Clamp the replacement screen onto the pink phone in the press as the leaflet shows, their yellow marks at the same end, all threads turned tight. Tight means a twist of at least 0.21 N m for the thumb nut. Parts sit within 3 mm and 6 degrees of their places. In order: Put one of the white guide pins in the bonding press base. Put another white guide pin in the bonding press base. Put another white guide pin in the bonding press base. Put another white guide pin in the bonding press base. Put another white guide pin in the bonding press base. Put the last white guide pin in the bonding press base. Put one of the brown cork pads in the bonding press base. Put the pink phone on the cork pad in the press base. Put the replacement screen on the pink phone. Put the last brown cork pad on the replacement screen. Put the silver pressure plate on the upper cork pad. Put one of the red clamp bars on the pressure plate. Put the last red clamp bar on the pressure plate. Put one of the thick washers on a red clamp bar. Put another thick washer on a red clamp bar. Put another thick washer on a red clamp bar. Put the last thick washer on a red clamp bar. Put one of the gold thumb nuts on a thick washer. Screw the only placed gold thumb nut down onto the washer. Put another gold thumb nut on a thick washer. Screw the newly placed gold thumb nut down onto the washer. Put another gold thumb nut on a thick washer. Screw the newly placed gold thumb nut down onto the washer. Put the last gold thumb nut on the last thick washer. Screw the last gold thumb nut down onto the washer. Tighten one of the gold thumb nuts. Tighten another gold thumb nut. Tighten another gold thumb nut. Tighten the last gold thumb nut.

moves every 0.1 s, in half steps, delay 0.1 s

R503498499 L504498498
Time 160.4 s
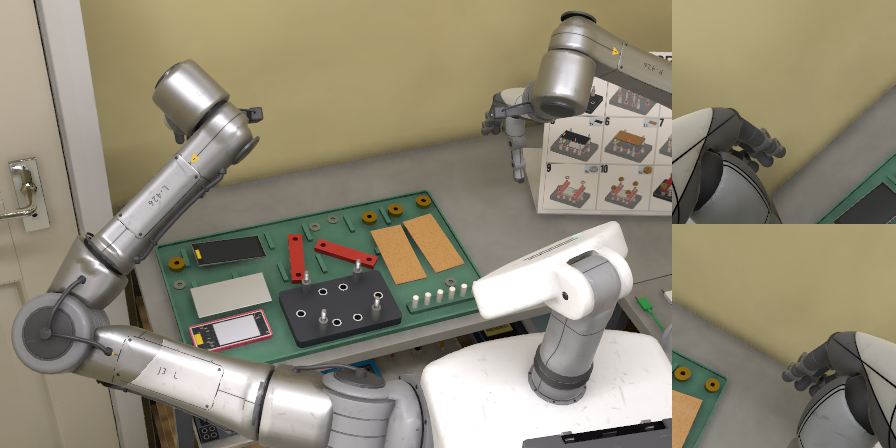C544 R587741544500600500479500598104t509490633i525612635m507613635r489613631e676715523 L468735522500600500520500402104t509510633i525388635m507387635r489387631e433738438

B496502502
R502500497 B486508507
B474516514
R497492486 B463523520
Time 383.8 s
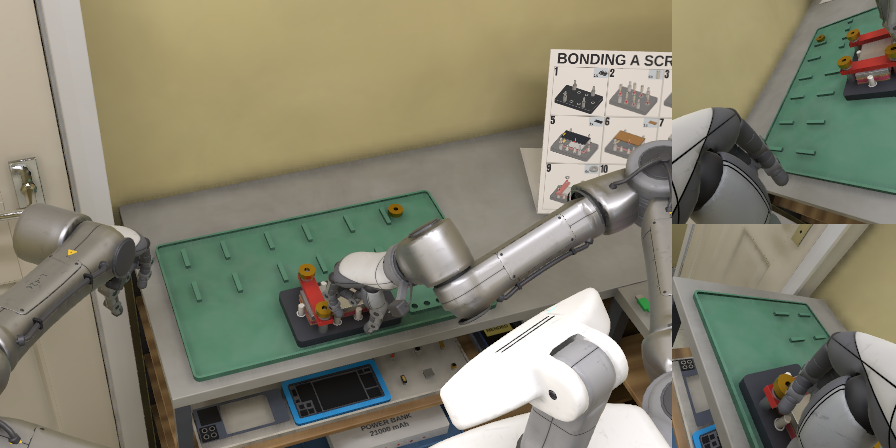C544 R527779483498600501415498553023t514521634i517573634m507547580r489544571e633718499 L446761477500600500457500410026t514479634i516419636m506454580r489457571e424693369

R472500490i500506501e465494502
R475500503i500508501e475496503
R481500513i499508501
R491498521i499507501
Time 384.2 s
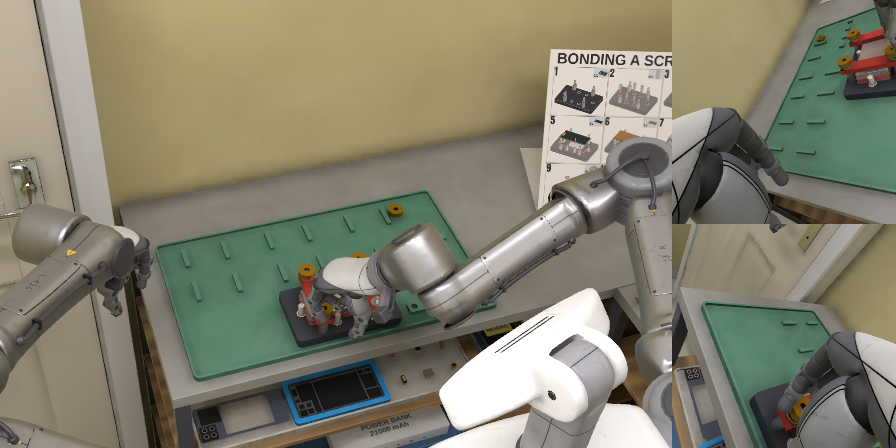C544 R521779482499600501415498553025t514521634i517576635m507547580r489544571e627717499 L446761477500600500457500410026t514479634i516419636m506454580r489457571e424692369

R502498525i499506501
R511498525
R513498516i498501500
Ri498498499
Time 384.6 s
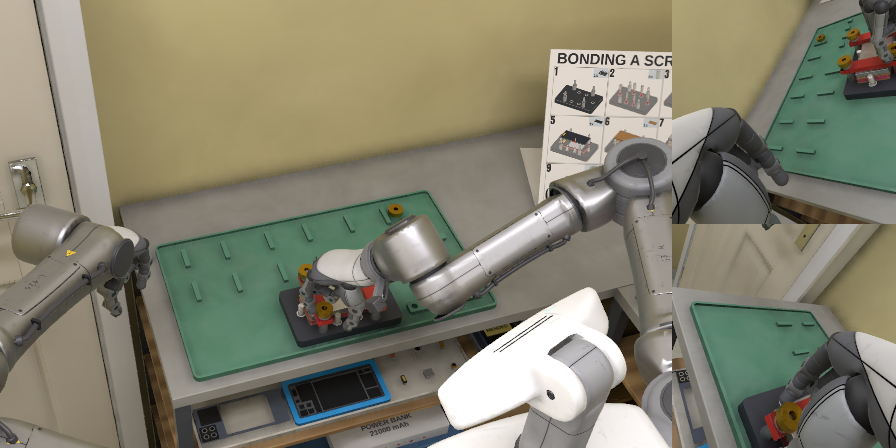C544 R520779487498600501415498552030t514521634i517586636m506547580r489544571e629717499 L446761477500600500457500410026t514479634i516419636m506454580r489457571e424692369

Ri498496499
Ri499494499
Ri500493500
Ri500492500
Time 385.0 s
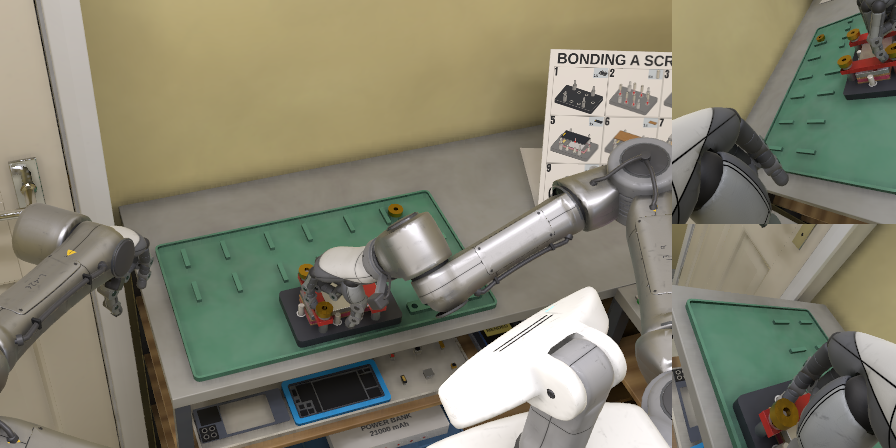C544 R520779487498600501415498552030t514521634i515586636m506547580r489544571e629717499 L446761477500600500457500410026t514479634i516419636m506454580r489457571e424693369

R513498503i501491499
R525498510i501490499
R532498508i501489499
R534498499i501487499
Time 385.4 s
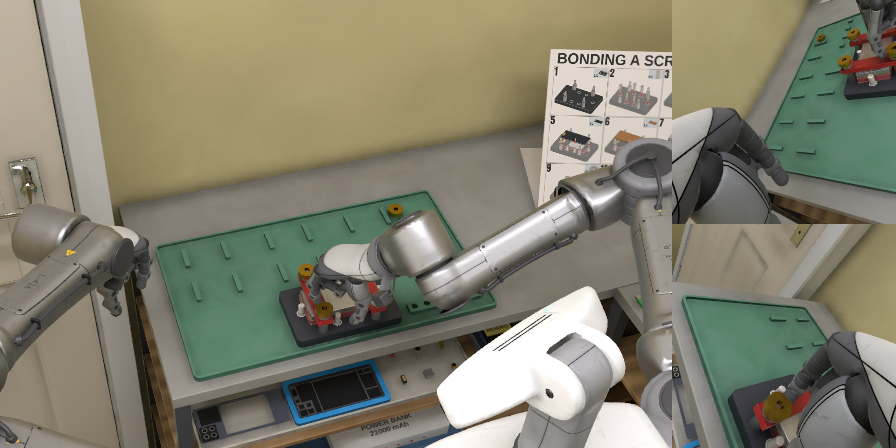C544 R523779489498600501415498553030t514521634i515586636m506547580r489544571e631717499 L446761477500600500457500410026t514479634i516419636m506454580r489457571e424692369

R530498488i502487498
R522498479i502489498
R509498474
R500500472i500501501
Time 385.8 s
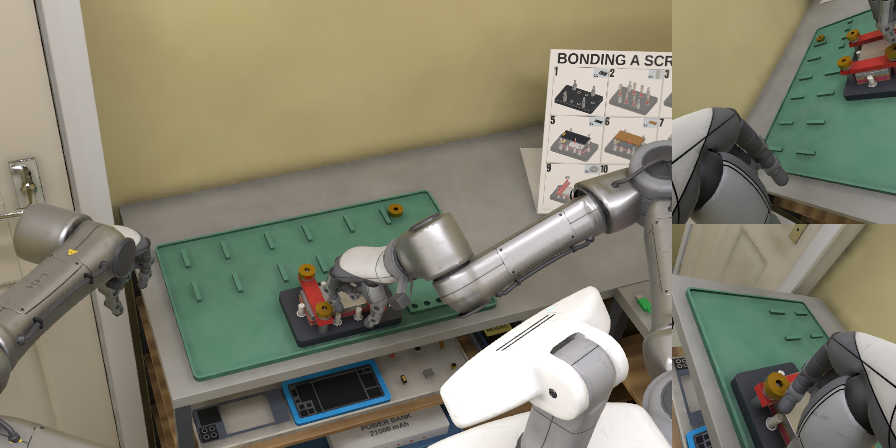C544 R528779486498600501415498553024t514521634i517573634m507547580r489544571e636717498 L446761477500600500457500410026t514479634i516419636m506454580r489457571e424693369

R490500474i499506501e477498502
R482500478i499507501e467494502
R474500484i499508501e466500503
R471500494i499509502
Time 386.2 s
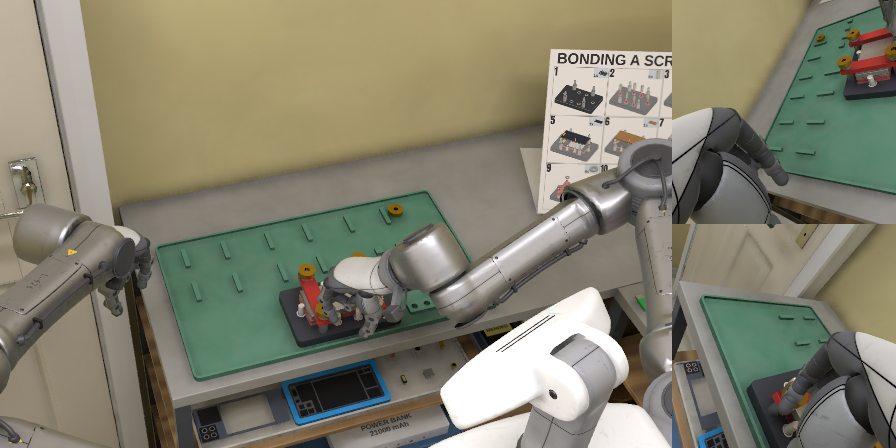C544 R524779481498600501415498553024t514521634i517574634m507547580r489544571e630717499 L446761477500600500457500410026t514479634i516419636m506454580r489457571e424693369

R475500505i499510502
R482498516i499510501
R492498522i499508500
R502498525
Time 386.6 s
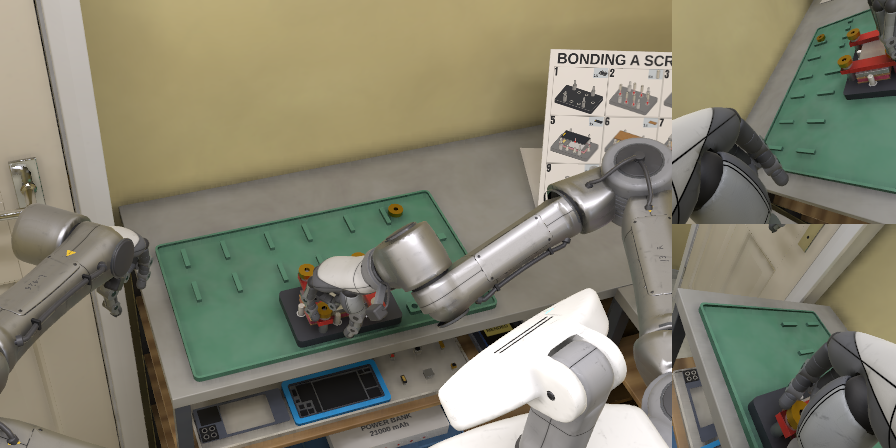C544 R520780483499600501415498552028t514521634i517583636m507547580r489544571e627717499 L446761477500600500457500410026t514479634i516419636m506454580r489457571e424693369

R515498525
R523498522i500498500
R529498516i500495499
R532498505i500493499
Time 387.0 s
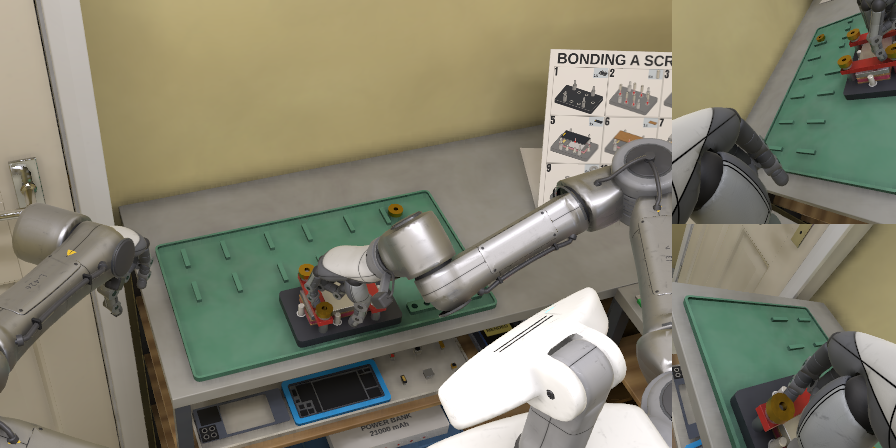C544 R523780489498600501415498553032t514521634i516589636m506547580r489544571e632717499 L446761477500600500457500410026t514479634i516419636m506454580r489457571e424693369

R531498494i500491499
R525498485i501490500
R517498486i502490500
Ri502490500
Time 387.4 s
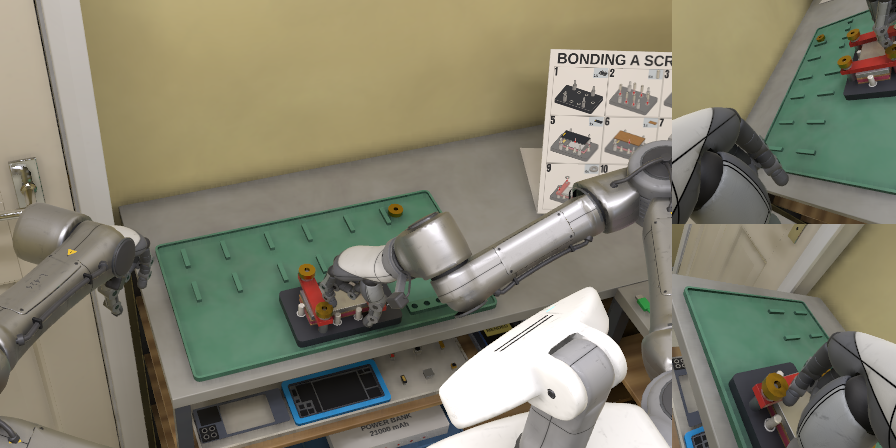C544 R528780488498600501415498553029t514521634i515585635m507547580r489544571e636717498 L446761477500600500457500410026t514479634i516419636m506454580r489457571e424693369

Ri502493499
hold
hold
Ri500501501
Ri500502501 Li500499500
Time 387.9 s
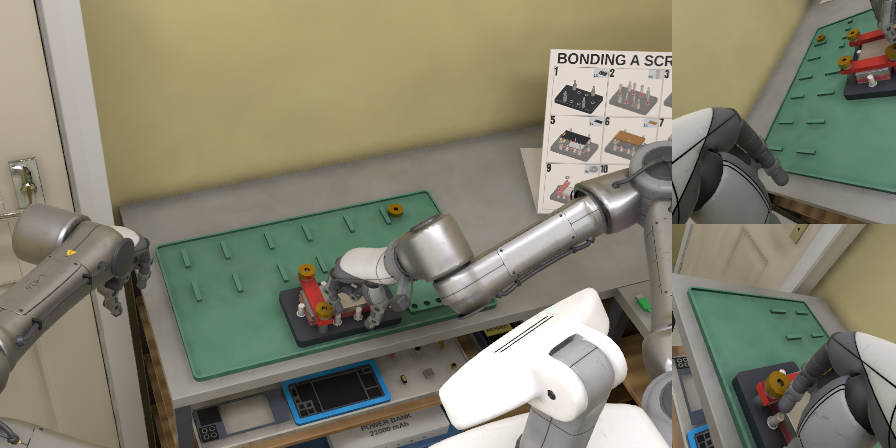C544 R528780487498600501415498553025t514521634i517576634m507547580r489544571e637717498 L446761477500600500457500410026t514479634i516419636m506454580r489457571e424693369

Ri500503501 Lt499505501i501493501m500499507
Ri500503500 Lt497515501i501483501m499496525
Ri500504500 Lt496524500i504477500m499463549
Lt496524498i506480499m500438545
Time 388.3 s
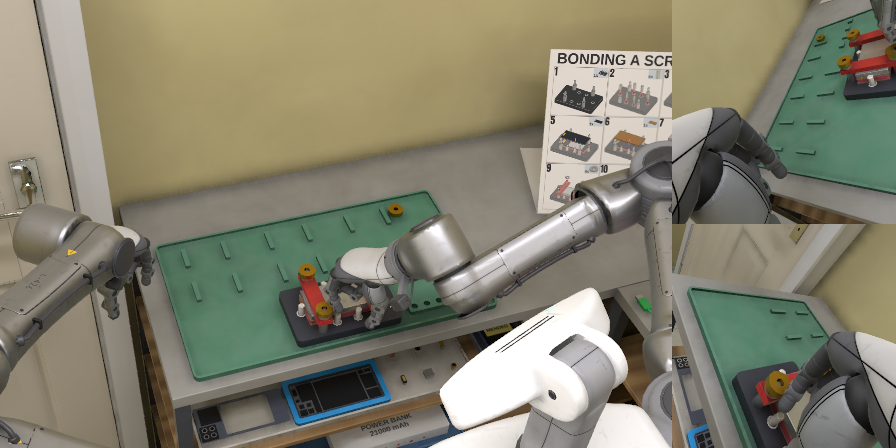C544 R528779487498600501415498553025t514521634i517577635m507547580r489544571e637717498 L446761477500600500457500410055t511494636i518401637m505446612r489457571e424693369

Ri499505501 Lt498516497i504488498m501443523
Ri499506501 Lt499507498i505493498
Ri499506501 Lm501490499
Ri499506500
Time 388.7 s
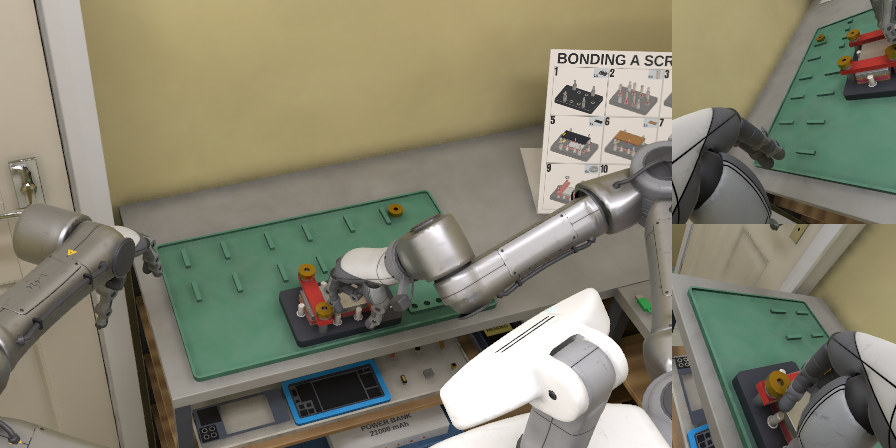C544 R528779487498600501415498553026t514521634i516578635m507547580r489544571e637717498 L446761477500600500457500410104t509510633i524389635m506390635r489457571e424693369

Ri499506500
Ri500507500
R503498500 Lt501494501i500506501m500504500
R509496502 Lt501490501i500510501m500508500
R510488503i500506501 Lt502489501i500511501m500510501
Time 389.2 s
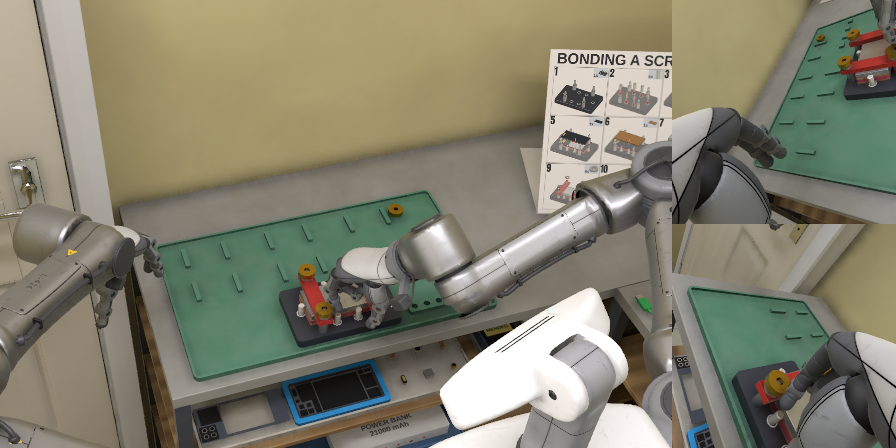C544 R529779488498600501415498553028t514521634i516583635m507547580r489544571e637717498 L446761477500600500457500410095t510504634i525394635m507392635r489457571e424693369

R510478500i500502500 Lt502489500i500510500m500510500
R507470504i500497500e508474496 Lt502490500i500510500m500510500
R508470512500502500500i500495500e507472495 Lt502490500i500511500m500511500
R511476527500504500500t501503500i500498500e512478495 Lt502490500i500511500m500511500
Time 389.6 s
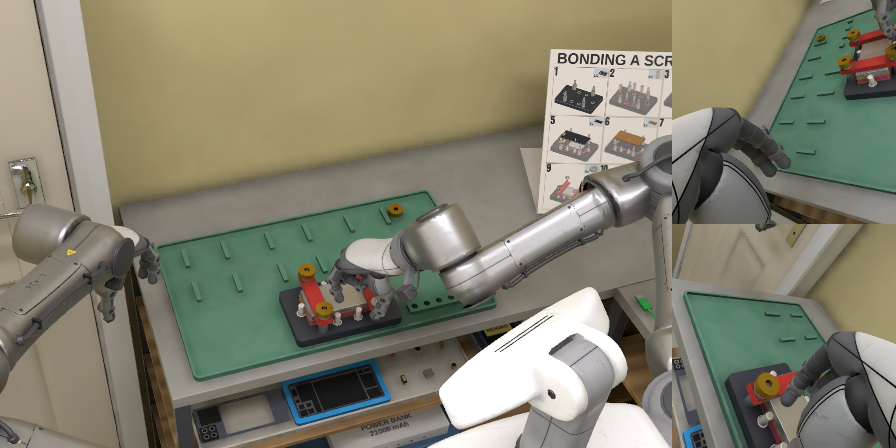C544 R530774489498600501415498553028t514521634i516583636m507547580r489544571e639712497 L446761477500600500457500410068t512491634i525408636m507405635r489457571e424692369

R515484551500510500500t501504500i500496500 Lt502490500i500511500m500511500
R523490576500514500500t500503499i500496499 Lt502490500i500510500m500510500
R526494594500518500500t501515497i502482497m500500498r500500498 Lt501491500i500505500m500510500
R532498606502522501500t500501500i500498500m500500501r500499500 Lt500498500i500505500m500505500
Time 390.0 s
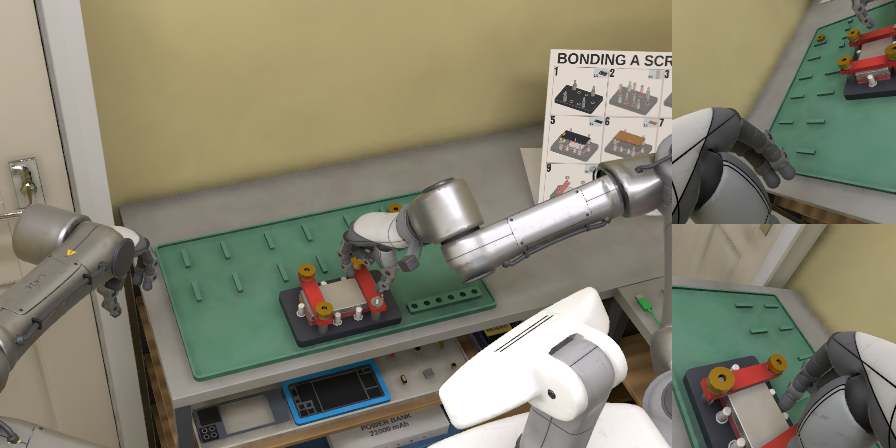C544 R534772505499600501421499561017t515527633i517575635m507547579r489544571e644710496 L446761477500600500457500410042t514478634i525420636m507419635r489457571e424693369

R533498615502522501500t500507499i500493499m501500500r500500499e514498496 Lt500498500m500504500
R533498618502522501500t499494501i499506501m500500501r500500501 Lt500498499i500503499m500502499
R533496618503524500500t499495501 Lt501485497i499508498m500507498r500500498
R534498616501524498500 Lt500499500i501500500m500501500r499500500
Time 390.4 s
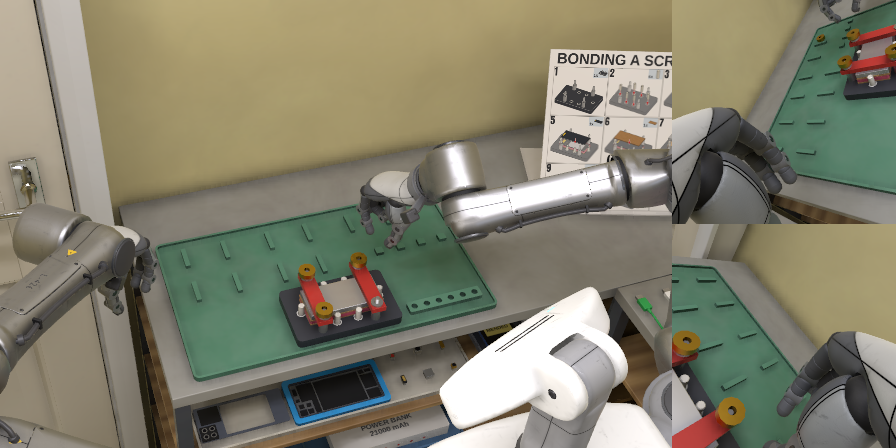C544 R541772530499600501432498574018t515527634i517575635m507547580r489543571e647711495 L446761477500600500457500410031t515473633i525426635m507425634r489457571e424693369

R534498616500522500500 Lt500496500i500502500m500502500r500500499
R533504615502522501500 Lt499506502i501496501m500497501r500500501
R529512609503524500500e472516508
R524528587503518500500e468522510
